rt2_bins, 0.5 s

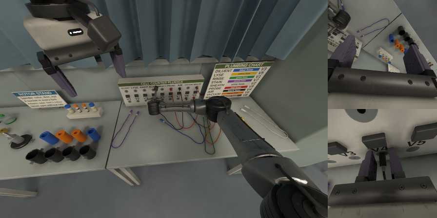R 702 -373 67, 71 -50 -49, -58 -81 0, 27. L 471 -77 477, 0 0 -100, 0 100 0, 94. Base. Camera 220 -51 605, 51 -44 -74, -65 -76 0

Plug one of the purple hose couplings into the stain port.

0 111 144 141 128 128 126 181 128 128 128 128 128 128 0 128 128 128
